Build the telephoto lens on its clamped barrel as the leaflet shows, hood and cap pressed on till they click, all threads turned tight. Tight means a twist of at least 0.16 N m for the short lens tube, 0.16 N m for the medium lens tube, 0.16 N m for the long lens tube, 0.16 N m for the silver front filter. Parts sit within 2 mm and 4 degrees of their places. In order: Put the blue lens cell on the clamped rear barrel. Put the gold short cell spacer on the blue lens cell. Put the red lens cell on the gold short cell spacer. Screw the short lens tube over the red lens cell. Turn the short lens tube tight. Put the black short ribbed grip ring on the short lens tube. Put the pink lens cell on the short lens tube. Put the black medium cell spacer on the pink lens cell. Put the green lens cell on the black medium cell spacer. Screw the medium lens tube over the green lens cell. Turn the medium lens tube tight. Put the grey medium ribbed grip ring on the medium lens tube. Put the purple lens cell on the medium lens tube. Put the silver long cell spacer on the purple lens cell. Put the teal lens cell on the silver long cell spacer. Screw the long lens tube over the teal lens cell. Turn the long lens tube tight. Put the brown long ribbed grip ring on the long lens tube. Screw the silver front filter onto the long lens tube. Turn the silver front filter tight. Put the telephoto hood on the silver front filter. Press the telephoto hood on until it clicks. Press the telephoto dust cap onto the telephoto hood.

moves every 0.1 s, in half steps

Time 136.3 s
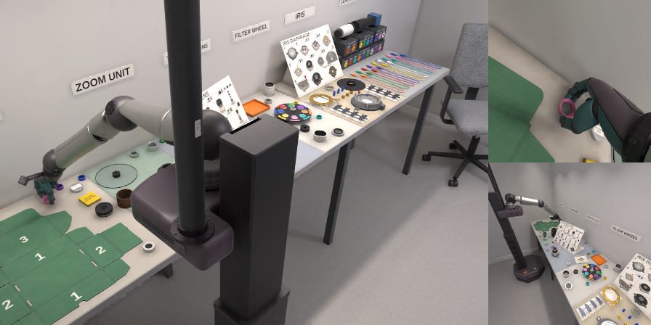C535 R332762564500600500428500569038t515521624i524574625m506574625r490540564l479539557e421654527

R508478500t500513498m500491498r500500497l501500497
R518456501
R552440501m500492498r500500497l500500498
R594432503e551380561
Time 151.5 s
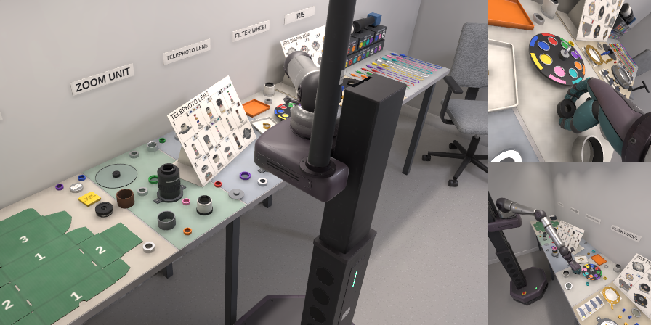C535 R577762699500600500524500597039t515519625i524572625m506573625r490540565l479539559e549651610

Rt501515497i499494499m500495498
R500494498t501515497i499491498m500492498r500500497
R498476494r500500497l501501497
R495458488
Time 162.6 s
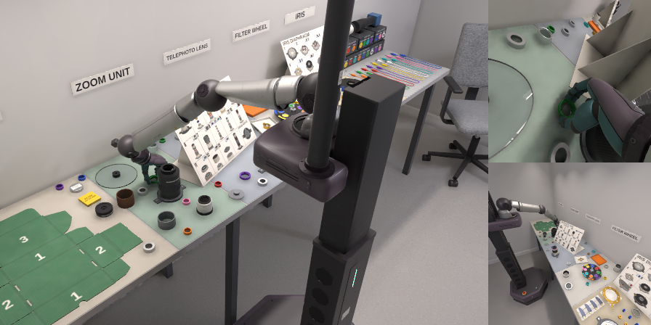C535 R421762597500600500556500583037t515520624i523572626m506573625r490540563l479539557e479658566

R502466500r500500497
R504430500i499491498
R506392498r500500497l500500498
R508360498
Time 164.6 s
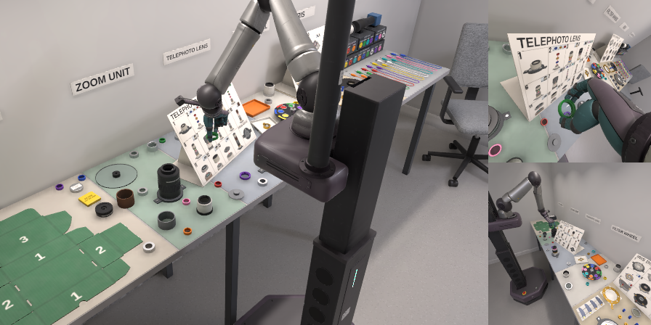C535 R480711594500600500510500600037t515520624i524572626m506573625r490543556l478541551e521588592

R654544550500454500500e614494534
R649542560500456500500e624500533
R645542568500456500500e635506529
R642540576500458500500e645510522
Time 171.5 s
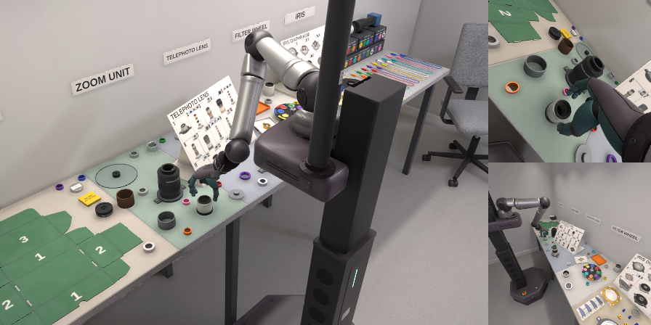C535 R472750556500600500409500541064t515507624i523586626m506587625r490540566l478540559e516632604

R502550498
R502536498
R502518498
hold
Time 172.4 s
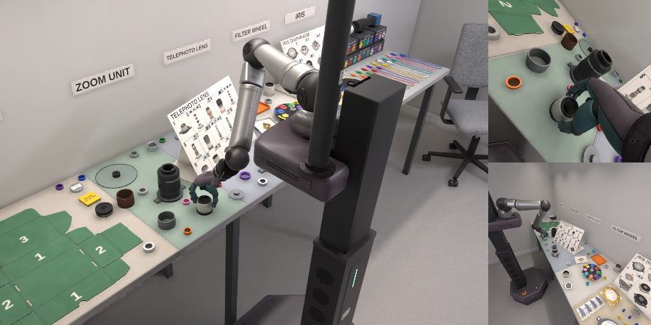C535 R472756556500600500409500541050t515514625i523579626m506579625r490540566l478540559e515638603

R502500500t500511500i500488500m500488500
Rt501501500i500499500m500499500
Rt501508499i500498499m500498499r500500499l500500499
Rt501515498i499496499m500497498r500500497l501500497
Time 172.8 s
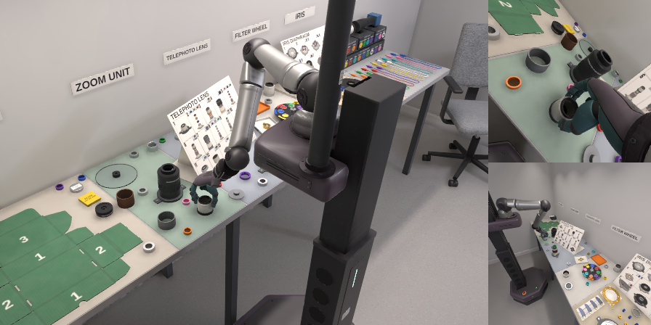C535 R472756556500600500409500541048t515515625i524577626m506577626r490540565l478540559e515638603

Rt501516498i499494499m500495498
R502496500t501516498i499491499m500492498r500500497
R504480502r500500497l500500498
R512460509500498500500l500500498
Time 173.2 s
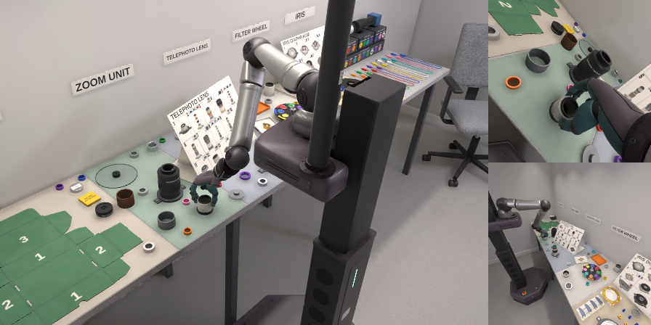C535 R472755556500600500409500541046t515516625i524577626m506577625r490540561l479540556e515638603

R534442536500494500500r500500497l500500498e553432521
R559436565500488500500r500500497l500501498
R576440584500474502500
R581446588498456502500r500501498l500501498
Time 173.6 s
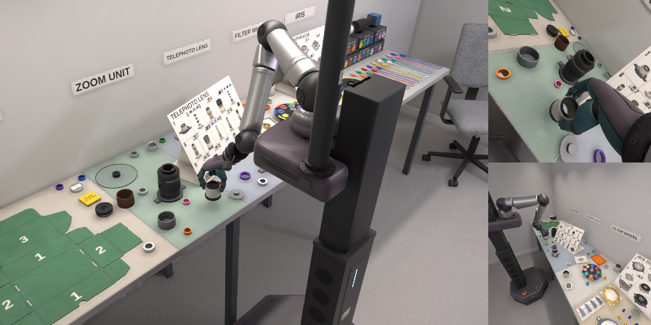C535 R480745566500600500405499532046t515516625i524577626m506577625r491540558l479541553e526624607

R580452584498444500500
R578456582500436500500e672424501
R578460578500434498500r499501499l500501499e699456493
R578462578500434498500
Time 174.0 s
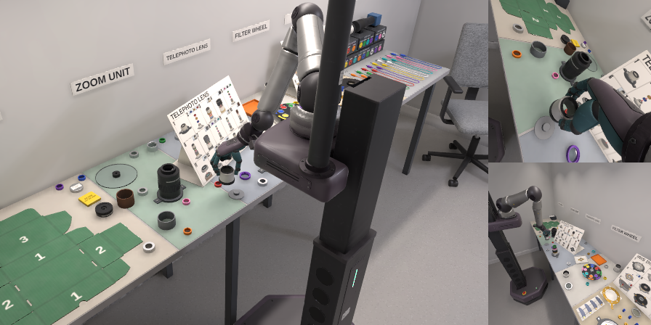C535 R492738579499600499400499497046t515516625i524577626m507577625r490541557l478541552e552611609

R578462582500434498500
R577460586502436498500r500501499
R577458590502436500500
R575456588502436500500
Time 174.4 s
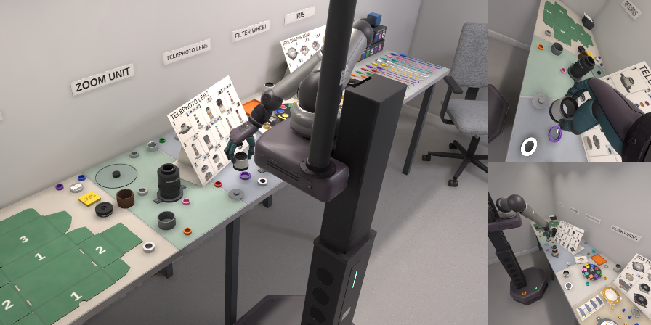C535 R505732593501600500408501461046t515516625i524577626m507577625r490542556l478542551e592620602

R574456582500434500500
R572458578498434500500
R570458576498434500500
R568458576498434500500
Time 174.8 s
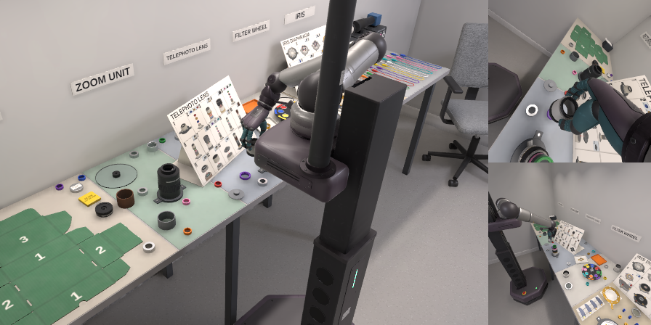C535 R517725607500600501428501431046t515516625i524577626m507577625r490542556l478542551e603629596

R568460576498434500500
R568466576498434500500e473506519
R564478574498436500500
R558492567498442500500
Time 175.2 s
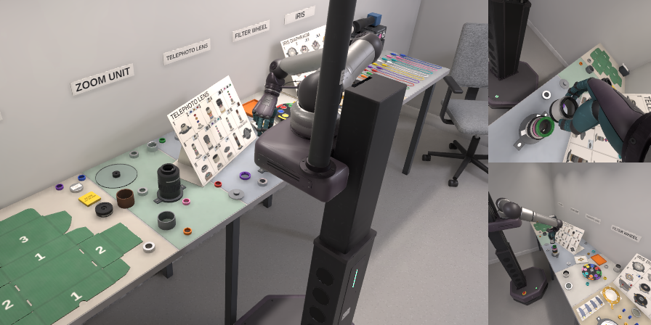C535 R528720620499600500458500409046t515516625i524577626m507577625r490542556l478542551e600629598

R545504553500454498500
R532512536500466498500
R519514519500480498500
R510512509500488498500
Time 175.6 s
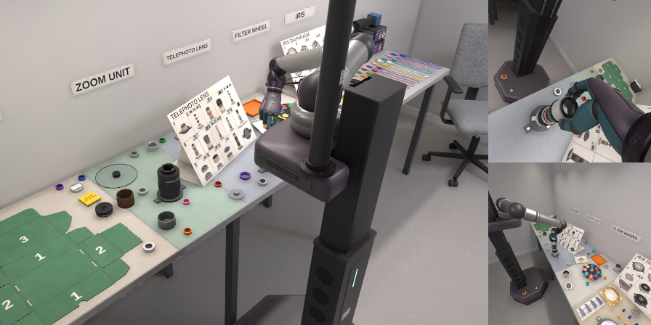C535 R534722626500600500475500403046t515516625i524577626m507577625r490542556l478542551e595631601

hold
hold
hold
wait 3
R498498494
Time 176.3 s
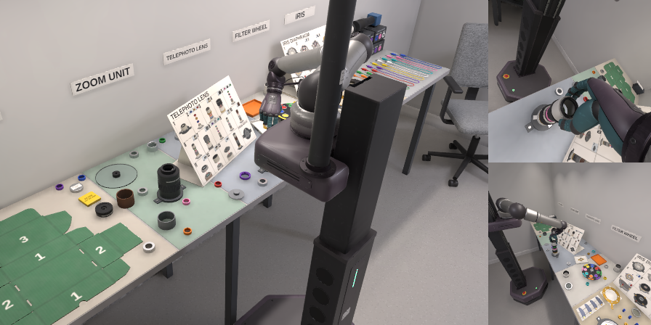C535 R534723627500600500477500403046t515516625i524577626m507577625r490542556l478542551e594631602

hold
R498498494
hold
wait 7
R500504498
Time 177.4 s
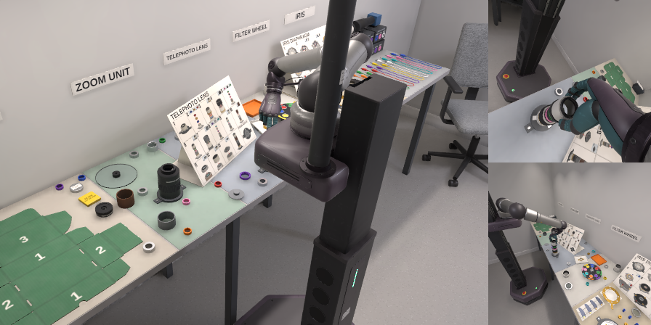C535 R534723626500600500477500403046t515516625i524577626m506577625r490542556l478542551e594631602

R500510500
R500516500
R500520498
R500524496
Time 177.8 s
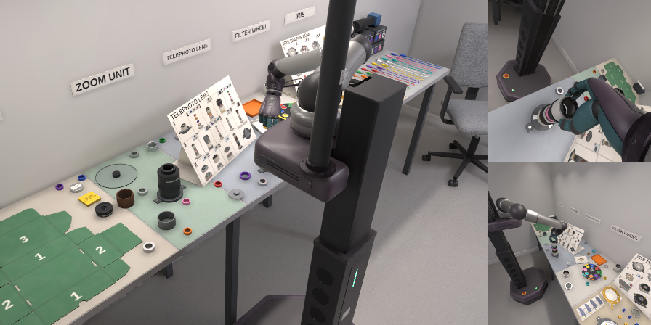C535 R533725627500600500477500403046t515516625i524577626m506577625r490542556l478542551e593633602

R500528496
R500530498
R500530498e496526502
R500530498
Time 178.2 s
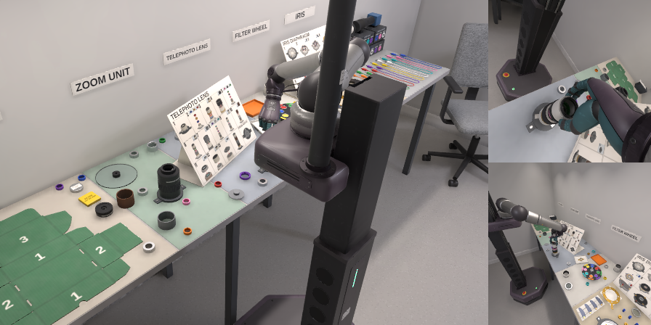C535 R533730627501600500477500403046t515516625i524577626m506577625r490542556l478542551e592636603

R500530496
R500526496
R500518496
R498510496
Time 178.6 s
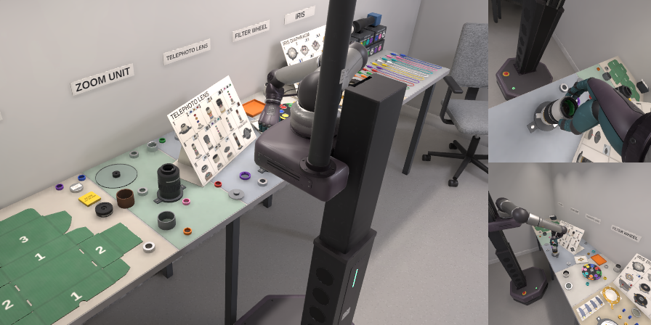C535 R533735626500600500477500403046t515516625i524577626m506577625r490542556l478542551e591639603

R500506498
hold
hold
hold
R500502498500528500500t502518496i498490498m500492498r500501499
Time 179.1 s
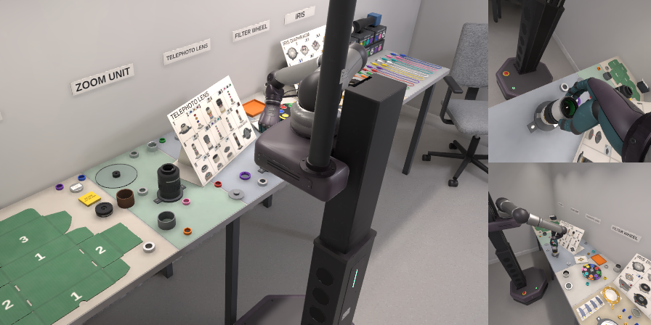C535 R533736626500600500477500403046t515516625i524577626m507577625r490542556l478542551e591640603

R500502498500558500500m500491498
R500502498502596500500e579504454
R502500498502622500500
R502500498502638502500
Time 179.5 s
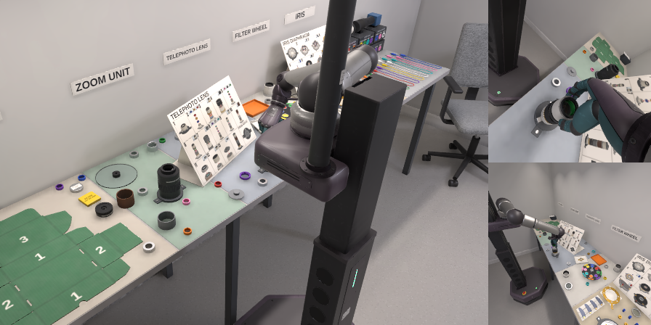C535 R533736626501600500438501421046t515516624i523577625m507576625r490543556l478542551e601639597

R502500498500646502500e600474421
R502500498500648502500
R502500498500648502500
R500500496500644502500
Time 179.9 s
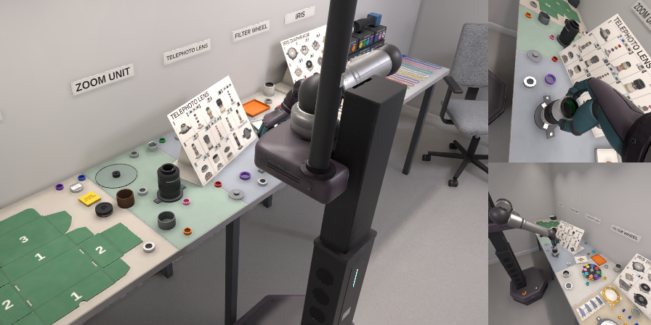C535 R533736627501600500400501491046t515515624i523576625m507576625r490543556l478542551e614633587

R500502494500638502500
R498502494500636502500
R498500496500636502500e313360588
R502498498502642500500
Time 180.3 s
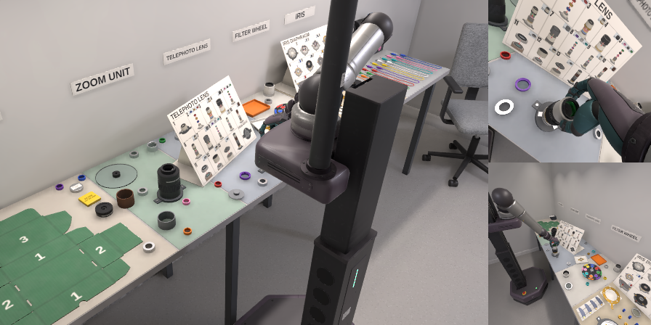C535 R533736626499600498422500562046t511514624i523575625m506576625r490543556l478542551e598609594

R504498498502646498500t507520497i500494499m500493499e314446568
R506500498502648496500
R506500496500648494500e358502540
R504500494500648494500t508520497i499493499
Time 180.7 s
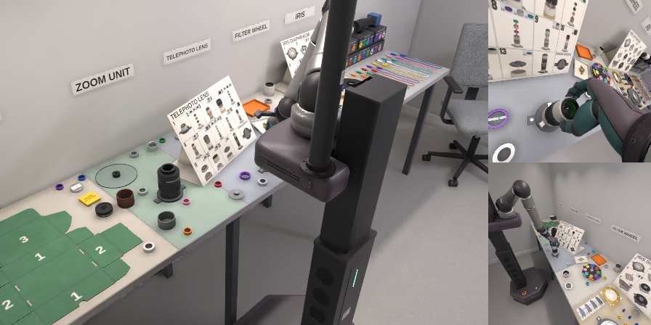C535 R533736627498600500492500600046t512514624i524575625m506576625r490543556l478542551e572603604

R502500494500648496500e401524525
R500500492500648496500
R498500492498648498500e451540517
R496500494498648500500e473548517
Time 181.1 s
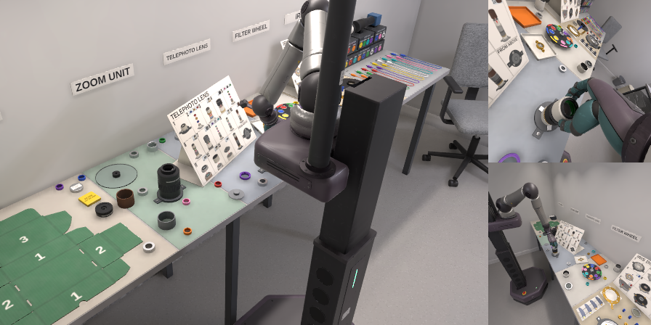C535 R534736627499600501568500573046t515515624i523576625m506575625r490543556l478542551e558607607

R496500494498648500500
R496500496498650500500
R496500496498650500500t503520497
R496500496498650502500e529562512
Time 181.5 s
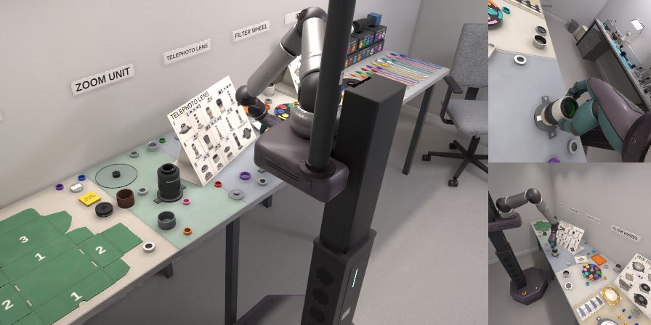C535 R534736626500600501600500499046t516515624i523576625m506576625r490543556l478542551e557615610

R496500498500648502500
R498500498500648502500
R498500498500648502500
R498500500498648502500t501518497i499490499m500491498
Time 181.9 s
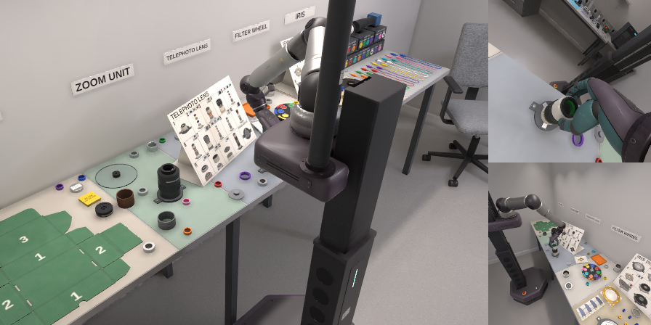C535 R533736626500600501567501426046t516516624i523577625m506576625r490543556l478542551e565623610

R500500500498648502500
R500500500500648502500
R500500500500650500500e618524464
R500502500500650500500e633526451
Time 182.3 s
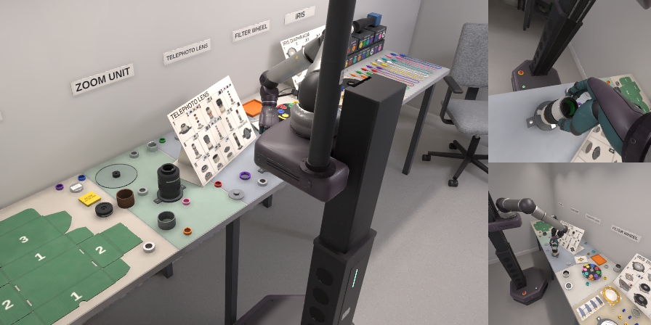C535 R533736626501600501490501400046t516516624i524577625m506576625r490543556l478542551e580627607

R502502498500650502500e646532436
R502502498500648502500e651532418
R502500498500648502500e637520413
R502500498502650502500e617502414
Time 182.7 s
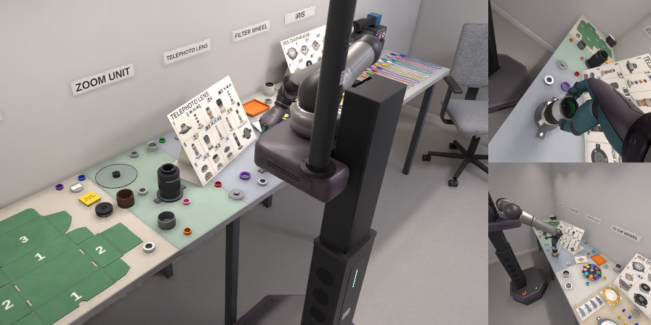C535 R533736626501600500420501440046t515516624i524576625m506576625r490543556l478542551e602632596

R502500498502650500500e588472425
R500500498502648502500
R500502496502646502500
R498502494500642502500
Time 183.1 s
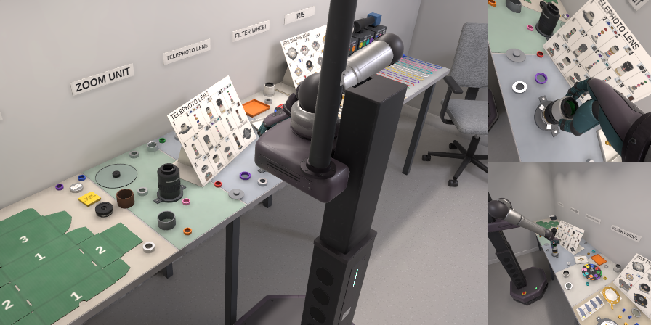C535 R534736627501600500402501518046t515515624i524576625m506576625r490543556l478542551e612624588

R498502494500642502500e342360576
R502500496502622500500
R504498498502582498500
hold
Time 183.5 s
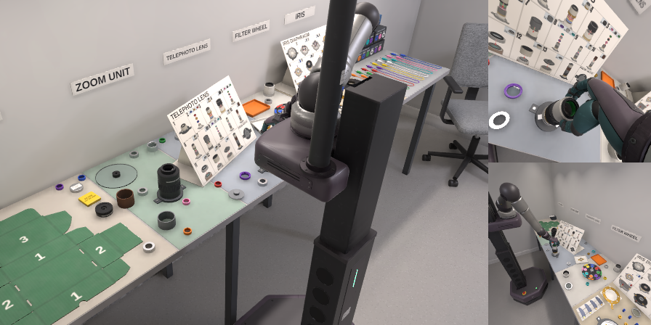C535 R533736626499600499436500577046t512515624i523576625m506576625r490543556l478542551e590605598

R504500496
hold
hold
R502500496500502500500t502515498i499493499m500493499e490498503
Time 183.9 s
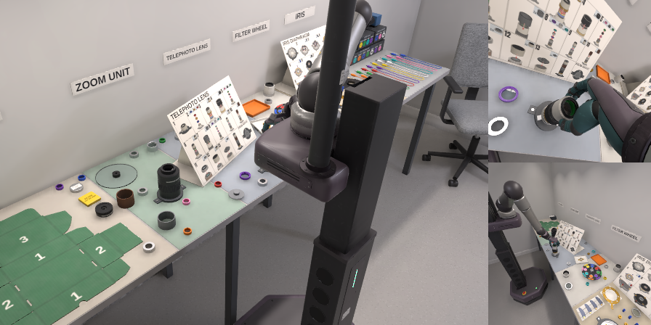C535 R534736627500600500441500581046t514516624i524576626m506576625r490543556l478542551e587604599

Rt501506500i500497500m500497500e488496503
R500500496500498500500t500499500i500501500m500501500
R500502496500492500500t500497500i500502500m500503500e494498502
R498502496500476500500t500495500i500504500m500504500e520508493
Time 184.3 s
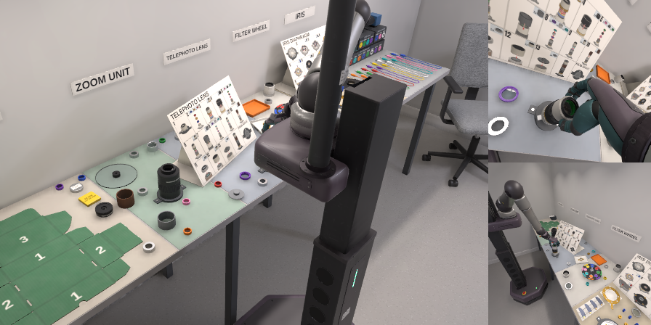C535 R534736626500600500440500580049t514514624i524578626m506578626r490543556l478542551e586603599

R498502496500456500500t500491500i500509500m500508500r500499502l500500502
R496500496500430500500t500494500i500507499m500507499r500498506l501498505
R500500496500408500500t501497500m500505499r500498505l500499503
R506498500502394500500m500501500r500497505l501498505e677660407
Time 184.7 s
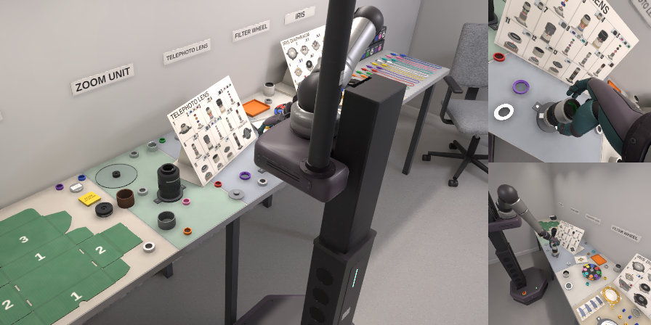C535 R532737625500600498417501556064t514507624i524586625m506586625r490541560l478540555e600611594

R512496507504386500500r500498504l500499504
R510492507504378502500t500501500
R504494502502370502500i500499501r500500502
R502496500500364502500r500501501l501500501
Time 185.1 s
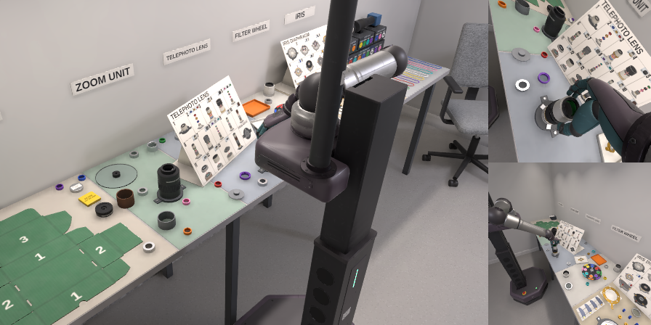C535 R534737626501600501400501492063t515508624i524586625m506586626r490539564l478539559e616636584

R500498498498360502500r500501501
R498498496498358500500r500501501
R496498496498358500500
R496496496498358498500r500500501
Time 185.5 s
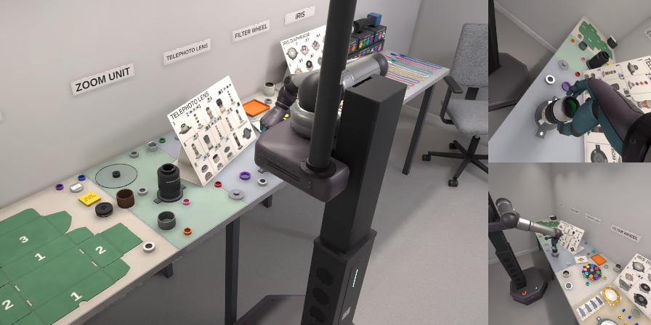C535 R534737626500600501435501424063t515508624i524585626m506586626r490540565l479539559e604643595

R498496498498358498500
R498496498498356498500
R498498498498356498500
R498498498500356498500
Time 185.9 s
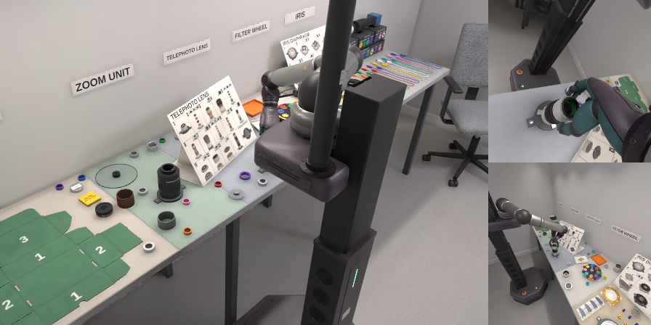C535 R534737626499600500510500401063t515508624i524585626m506586626r490540566l479539559e586642605

R498498496500358498500
R498496498500358498500
R498496498500358498500
R500496498502358498500e461458510
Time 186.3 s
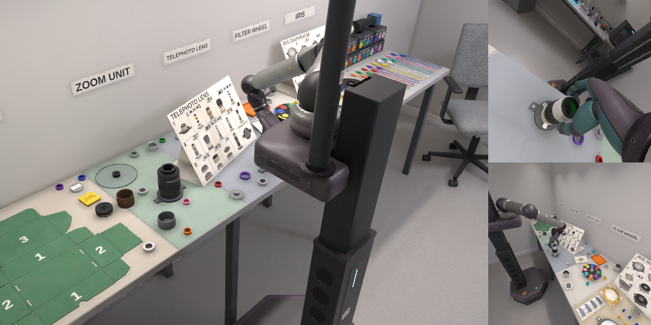C535 R534737626499600500579500438063t515508624i524585626m506586626r490540566l479539559e574635609

R500498498500358498500
R500498496500358498500
R498498498500358500500
R498498496500358500500e504440492
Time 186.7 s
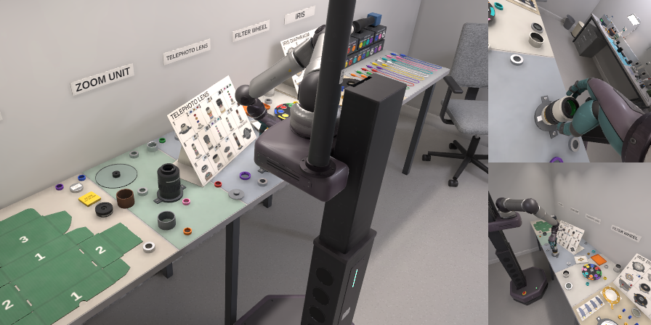C535 R534737627500600500599500514063t515508624i524585626m506586626r490540566l479539559e571626610

R498498496500360500500
R500498496500360500500e525438483
R500498496500360500500e537440478
R500498496500358500500
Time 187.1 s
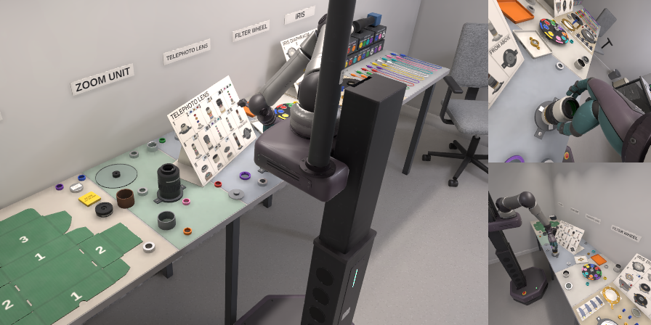C535 R534737627500600500559500581063t515508624i524585626m506586626r490540566l479539559e574616607

R500498496502358500500e560448467
R500498496502358502500e574456460
R500498496500358502500e591468453
R502498494500358502500
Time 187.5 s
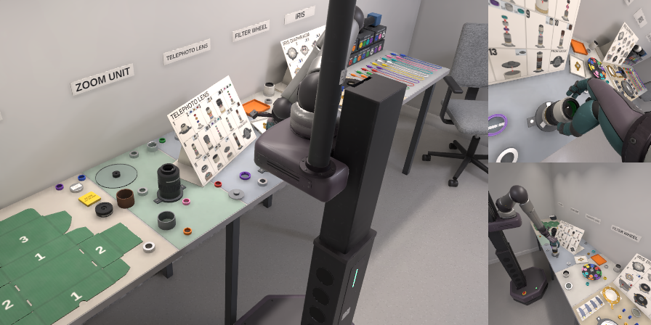C535 R533737627500600500482500598063t515508624i524585626m506586626r490540566l479539559e585609602

R504498496500358500500
R504498496502358500500
R508500498502360500500
R512500501502360500500e619614438
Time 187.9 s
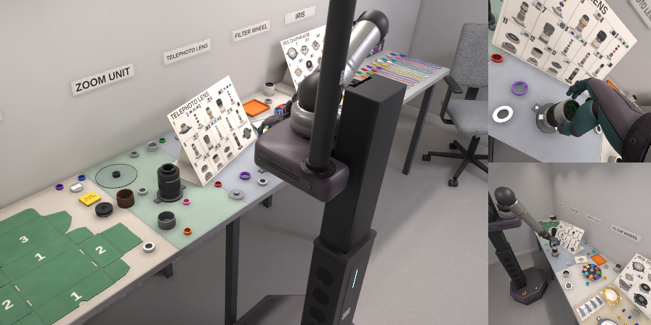C535 R532736625500600499416500555063t515508624i524585626m506586626r490540566l479539559e603612593

R514500505502362500500
R510498507500360500500
R504496506500360502500
R502496504498360502500
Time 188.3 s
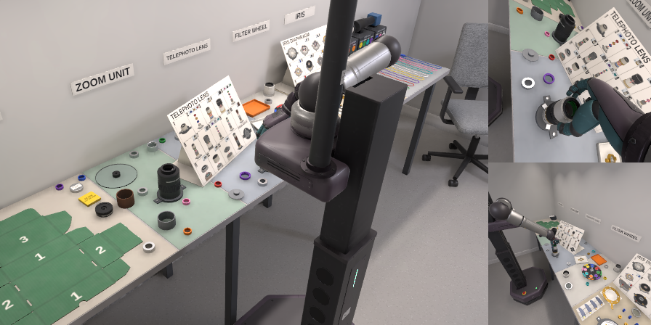C535 R534737626501600501402501479063t515508624i524585626m506586626r490540566l479539559e611630590

R500496502498360502500
R498496502498360500500
R496498500498360500500
R496496502498360500500
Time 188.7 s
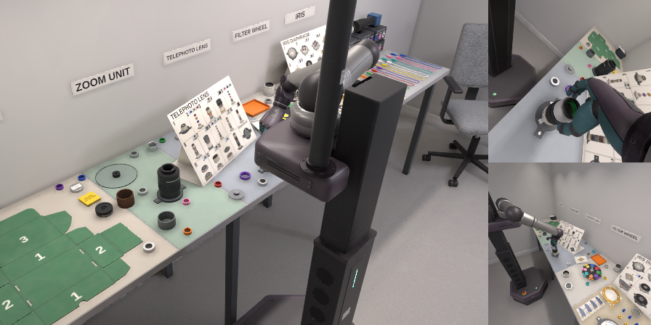C535 R534737626500600501447501415063t515508624i524585626m506586626r490540566l479539559e597635600

R496498502498360500500
R496496502498358500500e398498543
R496498500500358498500
R496496500500372498500
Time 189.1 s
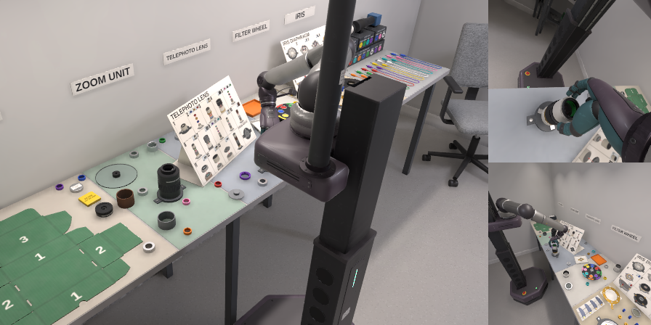C535 R534737626500600500524500403063t515508624i524585626m506586626r490540566l479539559e580634608

R496496500500412498500
R496498500
R498498500500484500500
hold
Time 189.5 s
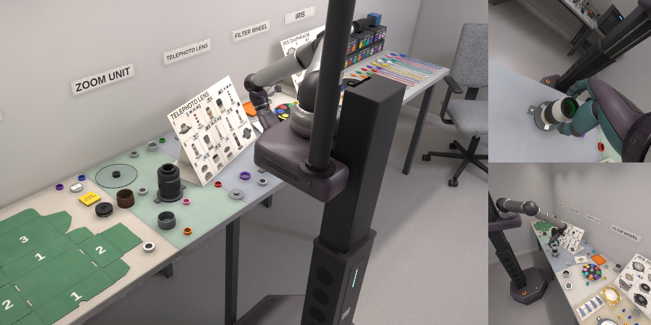C535 R534736626500600500559500419063t515508624i524585626m506586626r490540566l479539559e573632610

R500498498
Rt500503500i500499500m500497500
Rt500513500i500489500m500488500
R500500498m500488500
Rt500511500i500489500m500488500
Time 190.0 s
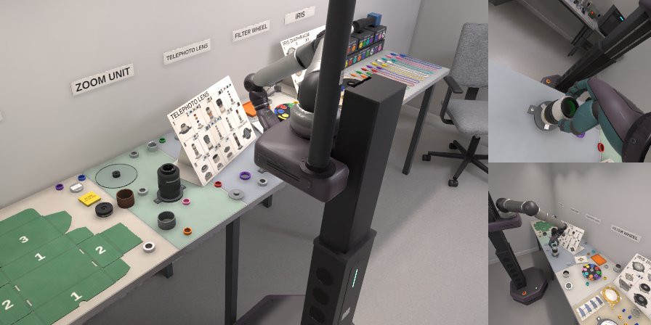C535 R534736626500600500559500419048t515515624i524578626m506578626r490540566l479539559e573632610

Rt500501500i500500499m500499499
Rt501508499i499497499m500497498r500500498l500500499
Rt501515497i499494498m500494497r500500497l500500497
Rt501518497i499492499m500492498
